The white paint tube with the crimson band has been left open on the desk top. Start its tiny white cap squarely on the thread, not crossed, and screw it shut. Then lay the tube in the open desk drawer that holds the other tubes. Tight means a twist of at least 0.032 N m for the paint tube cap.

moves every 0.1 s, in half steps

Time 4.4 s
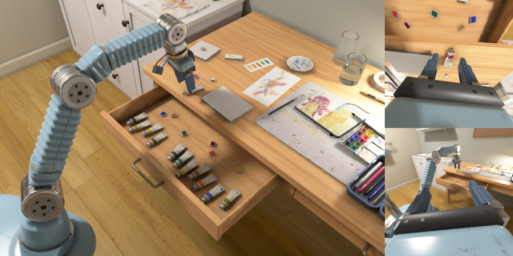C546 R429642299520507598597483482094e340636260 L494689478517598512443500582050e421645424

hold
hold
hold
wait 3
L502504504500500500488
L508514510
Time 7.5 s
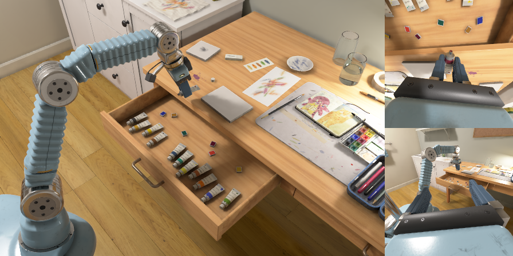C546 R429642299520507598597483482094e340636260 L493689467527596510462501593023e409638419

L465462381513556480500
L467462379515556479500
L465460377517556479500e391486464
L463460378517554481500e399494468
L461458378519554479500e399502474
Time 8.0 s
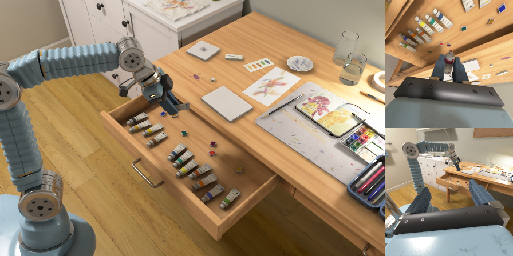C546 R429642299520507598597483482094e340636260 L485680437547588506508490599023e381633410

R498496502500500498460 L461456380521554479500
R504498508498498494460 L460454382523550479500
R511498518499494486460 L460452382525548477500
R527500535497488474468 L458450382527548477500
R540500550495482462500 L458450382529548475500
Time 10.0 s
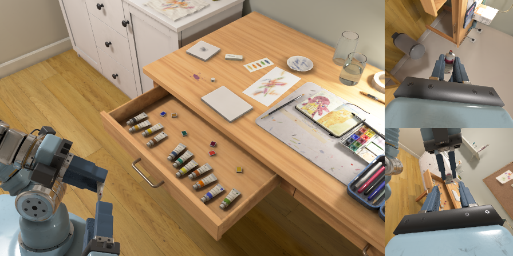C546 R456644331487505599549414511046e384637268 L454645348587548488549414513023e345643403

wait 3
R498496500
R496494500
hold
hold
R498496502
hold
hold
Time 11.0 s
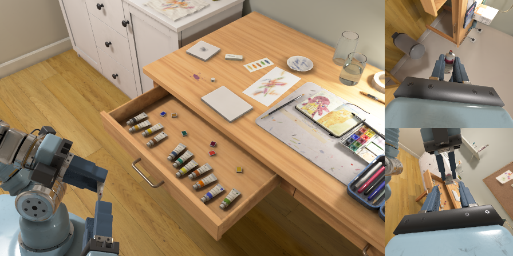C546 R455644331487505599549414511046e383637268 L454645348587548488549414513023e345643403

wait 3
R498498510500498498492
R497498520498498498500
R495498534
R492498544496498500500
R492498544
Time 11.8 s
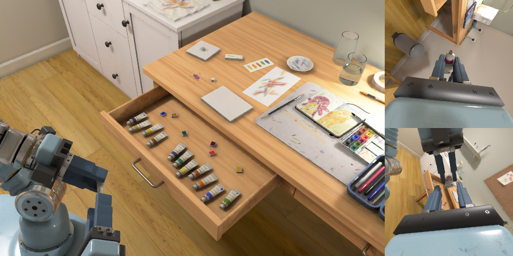C546 R455644337485507599548413513038e384637270 L454645348587548488549414513023e345643403

R495498538
R495498526500500498500
R495498516
R498498508
hold
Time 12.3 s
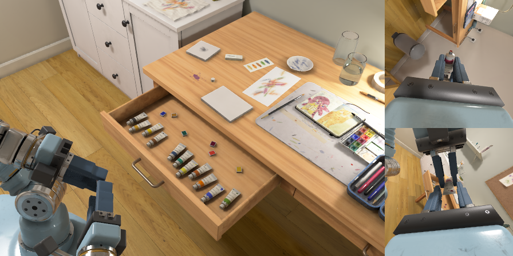C546 R454644343485507599548413514038e384636272 L454645348587548488549414513023e345643403

hold
R498498500500500500488
hold
hold
R498496500500500500497
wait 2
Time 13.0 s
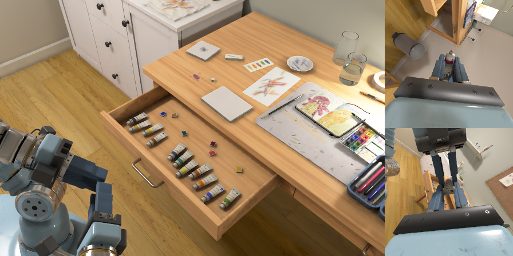C546 R454645343485507599548413514027e384636272 L454645348587548488549414513023e345643403

R498498500500500500496
R498498500500500500509
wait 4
L498498500500500500517
hold
hold
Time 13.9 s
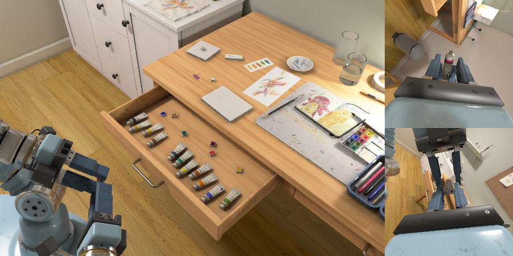C546 R454645343485507599548413514027e384636272 L454645348587548488549414513040e345643403

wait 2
L498496502
L494494502
L488492502
L486490507498498500500
L485492519496494502500
L491496538490490506500
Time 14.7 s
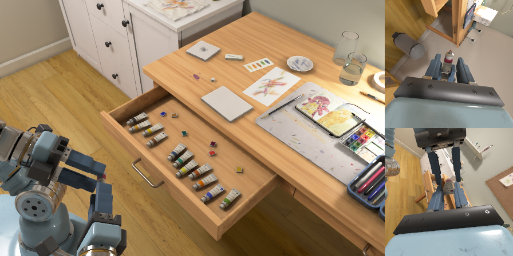C546 R454645343485507599548413514027e384636272 L452644350587548489550414515040e343644404

L500502556486486509500
L515512579479480513500
L530522595473472517500e498502502
L542530608469468517500e504496496
L548534612469466517500e512490494
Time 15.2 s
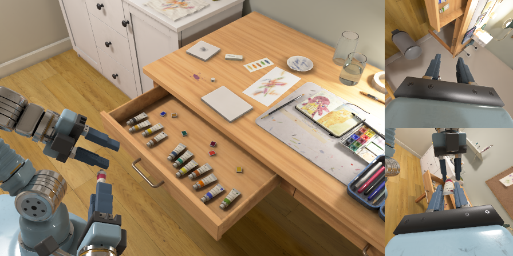C546 R454645343485507599548413514027e384636272 L457649369582557495554426540040e343645406

L552536616469464517500e522484495
L552536616469462517500e530480493
L550534616469462517500e538476491
L550534616471460515500
L550532616473458513500
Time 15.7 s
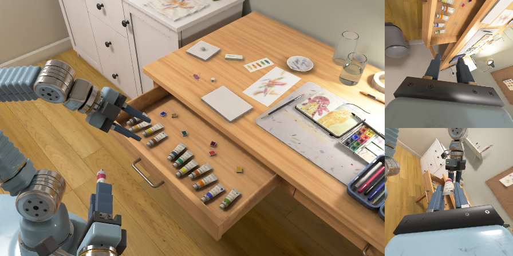C546 R454645343485507599548413514027e384636272 L470658398573568502545449573040e351640405

L550532616473458513500
L550532616473458513500
L550532618476456511500
L548532616478456511500
L548530616478454509500
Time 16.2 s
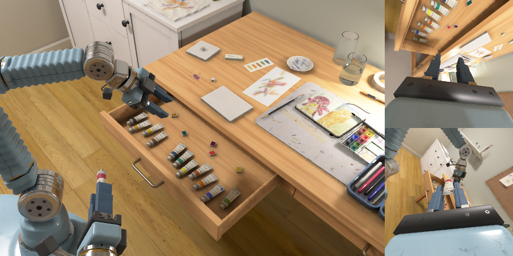C546 R454645343485507599548413514027e384636272 L483667427563577511518472594040e368634406

L550530616480454509500
L550530616482454507500
L550530616482452507500
L548530616482450507500
L548528616484450505500
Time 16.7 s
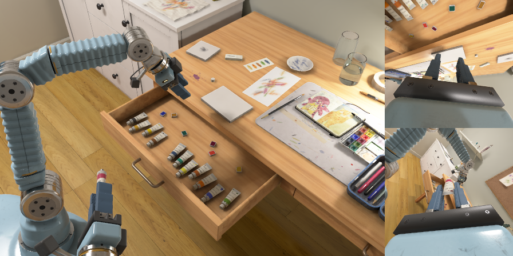C546 R454645343485507599548413514027e384636272 L495676456550585519481489598040e393633412

L548528616486452503500
L550528616488452504500
L548530610488454504500
L546532602490458504500
L543532586494466502500
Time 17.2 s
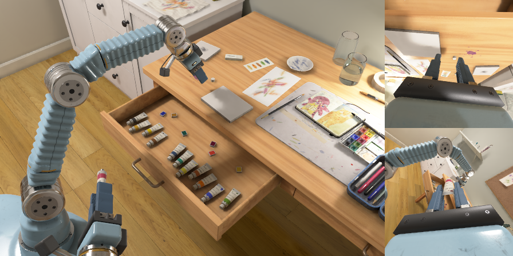C546 R454645343485507599548413514027e384636272 L507684484537589526445499583040e420644424

L539532568496474500500
L530528547498484498500
L521520529
L513512515
L508504506502500500500
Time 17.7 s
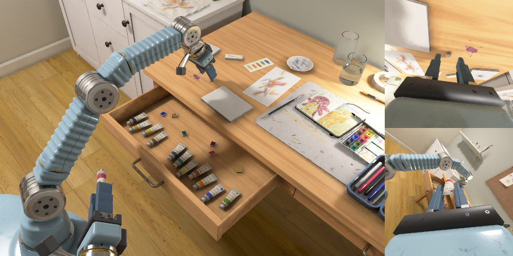C546 R454645343485507599548413514027e384636272 L514691495533590528434501575040e433656430

hold
hold
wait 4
R496496498
hold
hold
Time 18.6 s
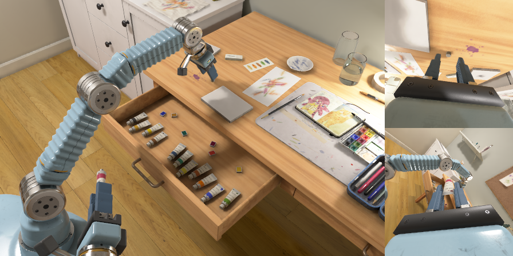C546 R454645343485507599548413514027e384636272 L514691496533590529434500575040e434656431

R498498498
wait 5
L504500504500500500488
L510506508
L517518515
L519524517
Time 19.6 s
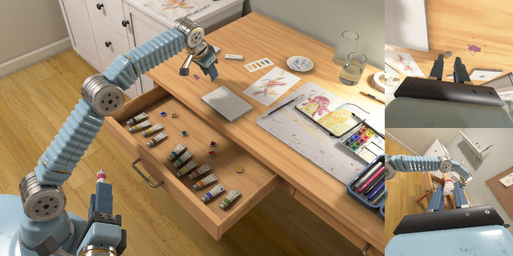C546 R454645343485507599548413514027e384636271 L517693498533590529434500575028e437660432

L514526513
L508522506
L500512502
L498506500
hold
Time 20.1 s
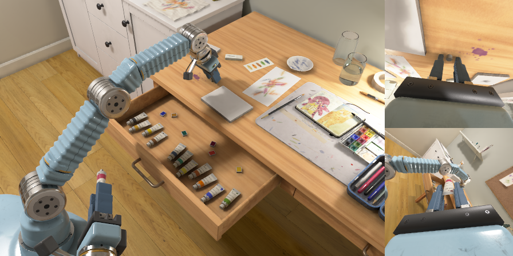C546 R454645343485507599548413514027e384636271 L519699500533590529434500575028e439663433

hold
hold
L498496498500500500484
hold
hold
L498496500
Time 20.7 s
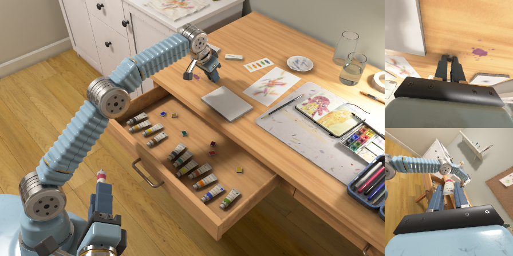C546 R454645343485507599548413514027e384636271 L519699500533590529434500575014e439663433

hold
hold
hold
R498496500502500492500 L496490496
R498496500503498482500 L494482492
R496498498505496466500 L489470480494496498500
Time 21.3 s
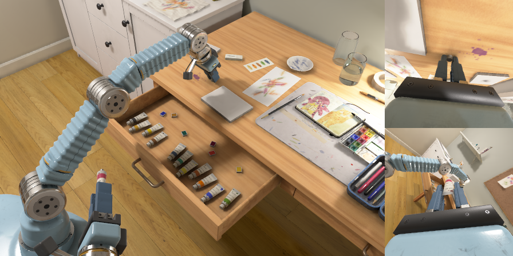C546 R454644343485507599543411513027e384636271 L519698499533590529434500575014e438662433

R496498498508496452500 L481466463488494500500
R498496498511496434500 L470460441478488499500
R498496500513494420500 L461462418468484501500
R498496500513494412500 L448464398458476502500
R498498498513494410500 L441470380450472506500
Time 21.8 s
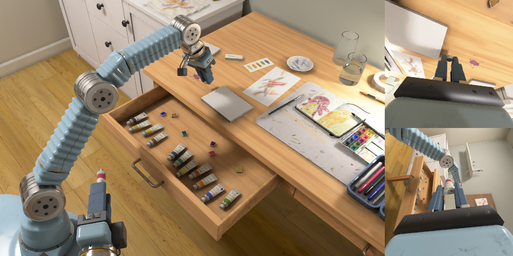C546 R454645343484507599486401505027e384636271 L511690483530594513426515565014e431653429

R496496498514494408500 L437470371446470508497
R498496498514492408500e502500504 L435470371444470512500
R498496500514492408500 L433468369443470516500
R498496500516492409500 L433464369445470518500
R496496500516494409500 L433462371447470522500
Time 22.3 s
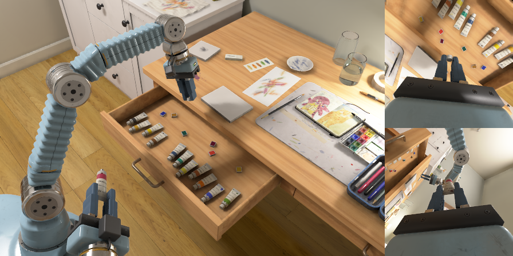C546 R454644343484508598420440492027e385637270 L496683452523594476410530532014e417642422

R496496498516494407500 L431458371447470526500
R496496498514494408500 L431456375449472528500
R498498498514492408500 L431454377451474530500
R498498500514492408500 L431450377451476534500
R498498500516494409500 L431448379453476538500
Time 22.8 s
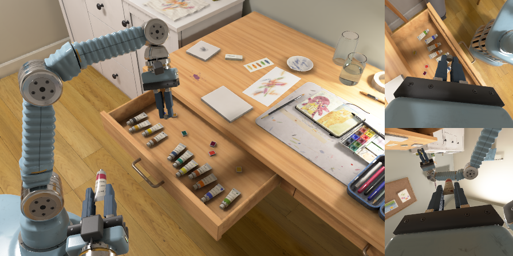C546 R454644343484508598403517483027e385637269 L479673421511581442401513499014e403636416

R496496500515494411500 L430446381452478540500
R496496498513494412500 L429442379454480544500e451486474
R498496498511494426500 L428442383454484546500
R498496498510496440500 L428440385456486548500
R496498500508498458500 L430438389458488550500
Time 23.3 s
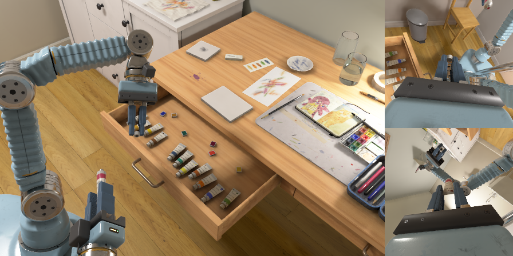C546 R454644343484508598436575484027e385637268 L462660392498555416405473485014e389632410

R496498498505498474500 L432438391460492553500
R498498498500500488500 L444446400466494553500
R500496500500500496500 L455454410472496551500
R498496500 L471466427478500545500
L484478447485500535500
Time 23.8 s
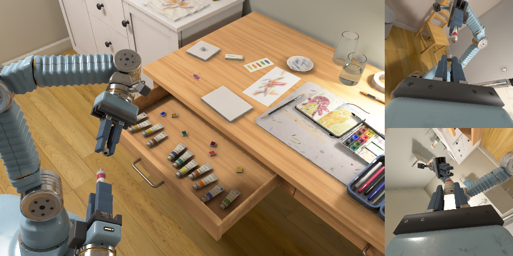C546 R454644343485508598446583485027e385637268 L450648368485527405427433493014e381632406

L495488466491500524500
L499492480495500514500
L498496490
L498496496500500502500
hold
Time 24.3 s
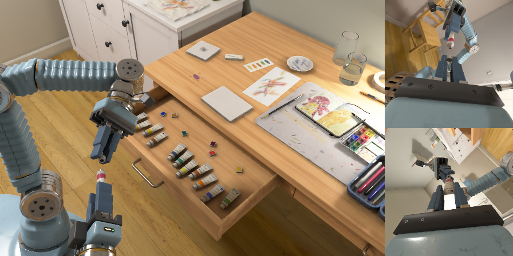C546 R454644343485508598446583485027e385637268 L449647363481521404435424496014e381632407

hold
hold
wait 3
L498496496506504500500
L500496490514510501500
L503494482522516503500
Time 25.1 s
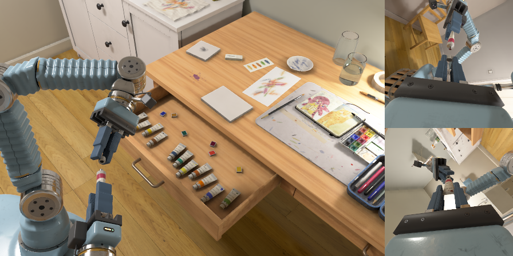C546 R454644343485508599446583485027e385637268 L450647362477527406436424494014e383632407

L503494480524518503500
L503494480522514503500
L501494482516510501500
L501496486510506500500
L500498490
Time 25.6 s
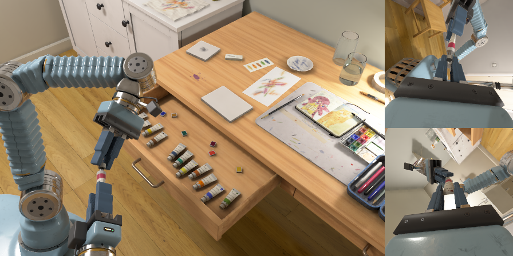C546 R454644343485508598446583485027e385637268 L451646358467539414436424489014e390632409

L498498492500500500500
hold
L496498498496498500500
L496500498496498500500
L496500498494496498500
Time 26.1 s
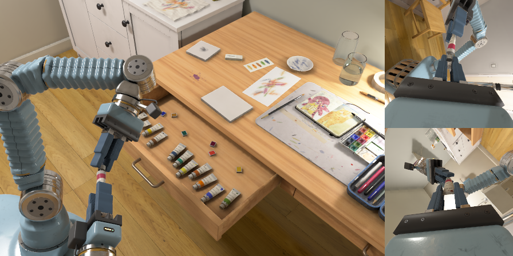C546 R454644343485508598446583485027e385637268 L450646357468537413436424490014e389632409

L496498498492494498500
L496498500490492498500
L498498500488492500500
L498498498486490499500
L498498498486490497500
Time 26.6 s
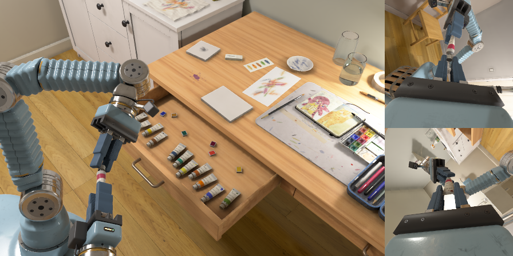C546 R454644343485508598446583485027e385637268 L450647357476528407436423493014e385632408

L498498496490492498500
L498496496494496500500
L498496496496498500500
L498496496496498500500
hold
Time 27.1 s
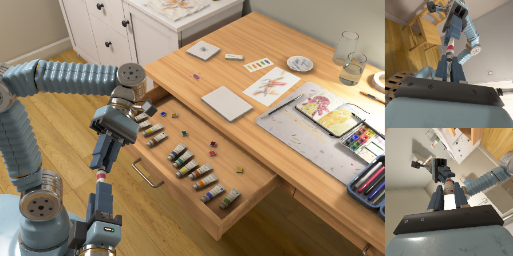C546 R454644343485508598446583485027e385637268 L450647356479524405436423495014e383632407

L498498496498498500500
hold
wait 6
L496498498500500500496
L496498498500500500509
hold
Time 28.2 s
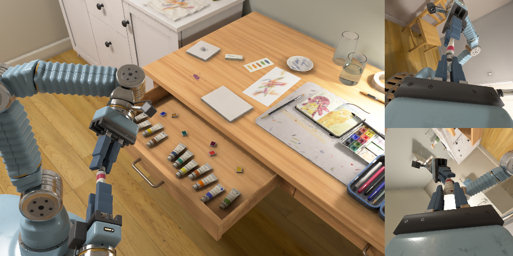C546 R454644342484508598446583485027e385637268 L450647356480523405436423495014e382632407

hold
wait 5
R498496500500502510500 L498498500502500490500e498500492
R498496500497502524500 L500498500503500478500
R500494500492504546500 L500498498506498460500
R502492500489504566500 L502496500508496444500
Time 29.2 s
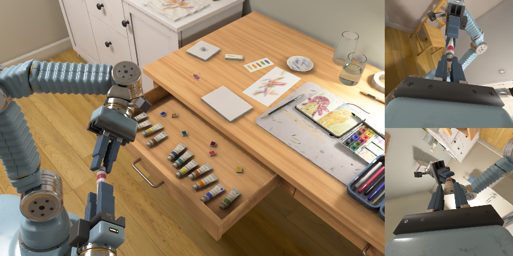C546 R454644343484508598429568483027e385637268 L451647356486529405423437493014e380632406

R502492502489506582500e504498512 L504496500513494430500
R502492502486508592500 L506494500513494422500
R502492502484508597500 L508492500513494416500
R502492500484508597500 L508492500513494416500
R504490500486508598500 L508490500513492416500e435514479
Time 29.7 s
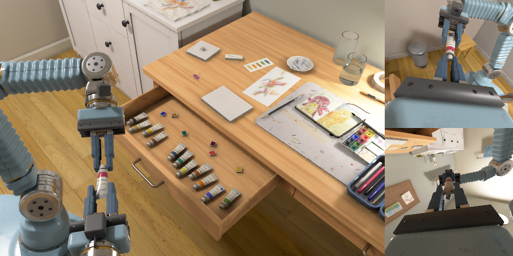C546 R455643343484508598401493484027e386637270 L453646356515539409401501484014e367633402

R504488502486508598500 L508490500513492416500e435516479
R504490502484508597500 L508488502513494416500e439520486
R504490502484508599500 L508488502513494416500
R504490502484508599500 L508486502513494416500
R504490502484508597500 L508486500513494418500
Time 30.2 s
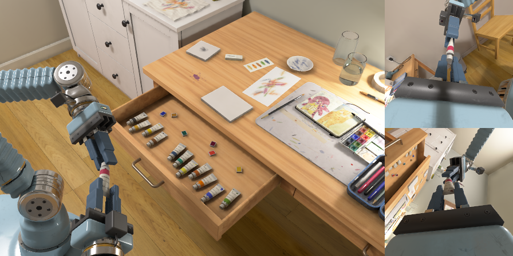C546 R457641343484507598440420496027e387638272 L456643356546526415429568483014e351639400

R504490502484508597500 L506486500513494416500
R502492502486508600500 L506486500513494416500e461528529
R502492502486508600500 L504486500513494416500e473526537
R502492500486508600500 L504486500513494416500e484522545
R502492502484508599500 L502486500513494414500e496516550
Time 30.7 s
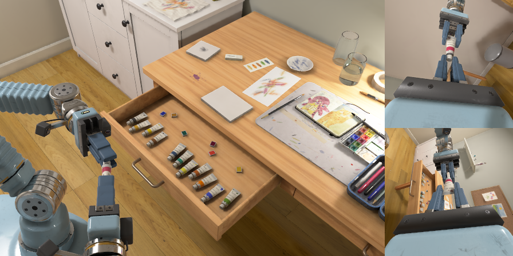C546 R458639343484507599521403510027e388638273 L458641357559496419492599490014e343645408

R500492502486508598500 L500488500513492416500e508508544
R498494500486508598500 L498490500513492416500e521498533
R498496500486508600500 L498490498515494417500
R498496500486508600500 L496490500515494415500
R498496500486508598500 L496492500513494414500
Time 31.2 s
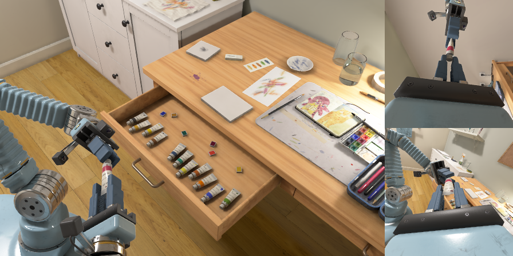C546 R458639343485507599587454517027e388637274 L457639357549465420560580502014e349644416

R496496500484508597500 L494492498513492414500
R498496500484508597500 L494494498513492414500
R496496500484506597500 L492494498513494416500
R496496500486506598500e500498510 L492494498513494416500
R496498500486506594500 L492494498513494420500
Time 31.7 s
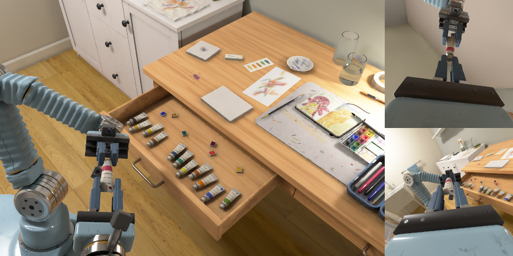C546 R458639343486507599592537511027e387637275 L456638357522448418597520513014e369637418

R496496500487506588500 L492496498513494424500
R498496500489506578500 L494498498511494432500
R498496500489504568500 L494498498508496440500
R496496500492504562500 L494498498508496448500
R496496498492504558500 L494498498508496452500
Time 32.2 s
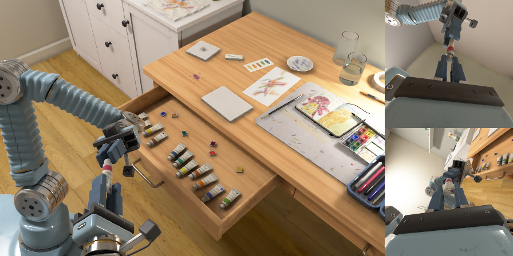C546 R458639343486508599553585501027e387636276 L455638356497450414593467517014e384635418

R496496498494504550500 L494498498508496458500
R498498500494502542500 L496498498505496464500
R498498500495502532500 L496498498505498472500
R498496500497500520500 L496498498503500482500
R496496500498500508500 L496498498502500492500
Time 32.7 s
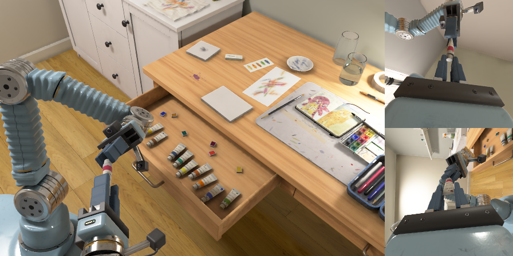C546 R458639343485508599527596496027e387636276 L455638356487455412582445517014e388635417

R496496500500500502500
R496496500
hold
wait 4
L498496498500500500515
hold
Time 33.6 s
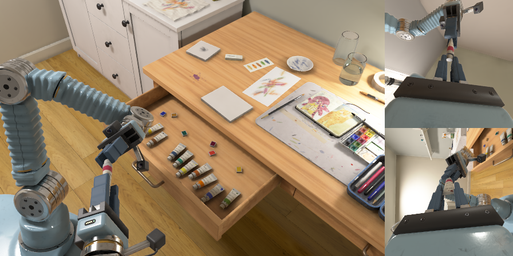C546 R458639343485508599527596496027e387636276 L455638356487455412581444517018e388635417

hold
hold
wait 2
R498498498500500494500 L498498500504496500500
R498498498503498484500 L498498498512490502500
R498496500505498466500 L498498496528482509500
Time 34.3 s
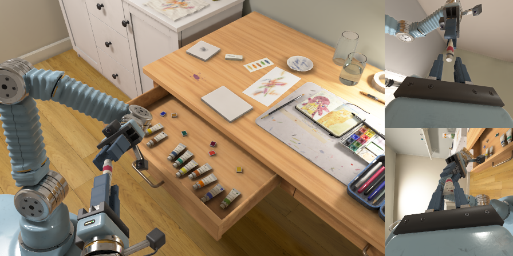C546 R458639343485508599531595497027e387636276 L455638356490458410581444517029e386635418

R498496500510496446500 L500500494545470516500
R496496500513494424500 L502502494561460520500e387510478
R498498498515494413500 L502504494573454523500
R498498498518494405500 L504506496579450523500
R498500498518492401500e502502502 L504504500583450523500e427504425
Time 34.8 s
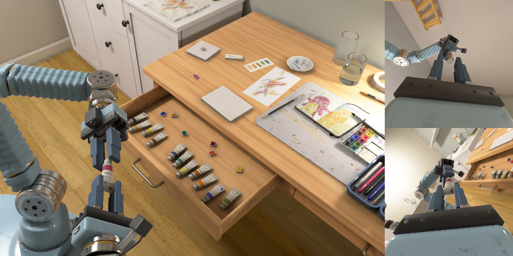C546 R458639344485507599581557508027e387637275 L456640355525510404585450517029e361637411

R498498498516492399500 L504506504583452525500
R500498500516492399500 L502506506583452527500e484488397
R500498500516494407500 L500504508583454525500
R500498500515494417500 L498502510585456525500e528482389
R498496500513496432500 L498500512581460525500e542486394
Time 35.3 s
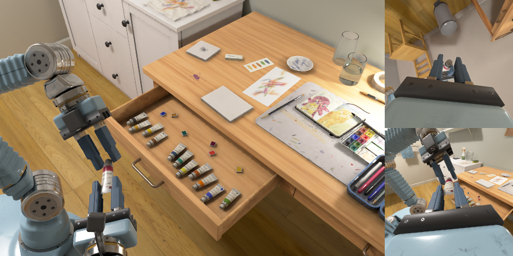C546 R458639343484506599596478517027e388637275 L457641356546574451588456517029e358634387

R496496500508496452500 L496500512573464523500e550490400
R498498500505498474500 L496498510557472518500
L496496506540480512500
R498498502500500498500 L496496504522490507500
L496498502510496502500
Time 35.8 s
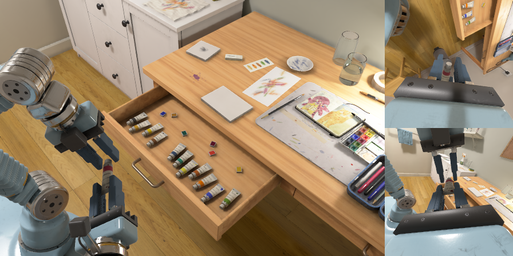C546 R458639343484505599589457517027e388637274 L456641358541591499590460519029e368633369

L498498504502500500483
hold
hold
L498498500
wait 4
R500496502
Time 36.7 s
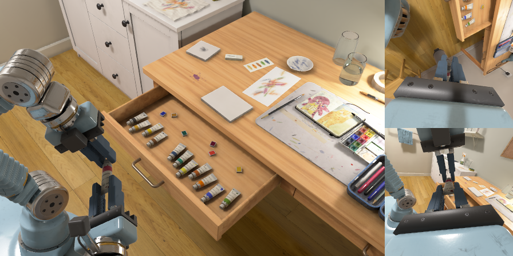C546 R458639343484505599589457517027e388637274 L456641358541591500590460518014e368633369

hold
hold
hold
R498496502500500498521
hold
hold
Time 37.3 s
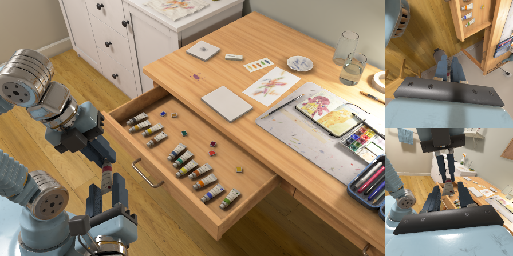C546 R458639344483506598588456517048e389637275 L456641358541591499590460518014e368633369

hold
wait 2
R498498496
R501498486
R503496468 L498496504
R504494446 L496498510
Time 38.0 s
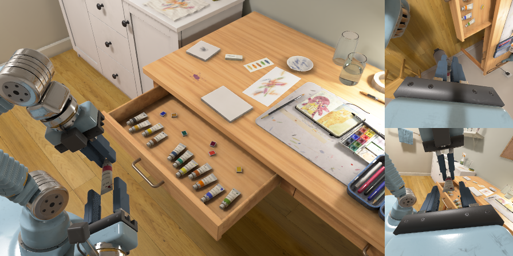C546 R459639339484506598588456517048e389638274 L456641359541591499590460518014e368633369

R499494428 L495502522498496502500
R487494413 L497508536496488502500
R477496413500500500500 L500516552492478504500
R467496419 L501526568488466508500e500500498
R468496437 L507536580482454509500e508500492
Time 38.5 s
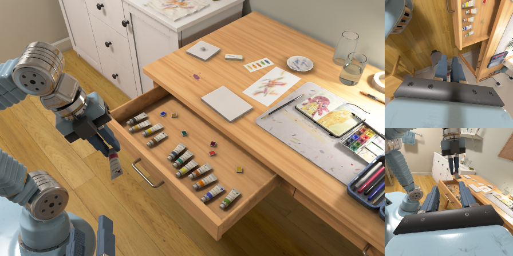C546 R454638319484505599588456517048e385638267 L456646371537593500587466537014e367633371

R476496457 L513546587478442511500e519498487
R487498477 L515550587477436513500e529496485
L515552589477430515500e541494484
L515552589477428513500e549494486
R498498502 L517552591479428513500e554494490
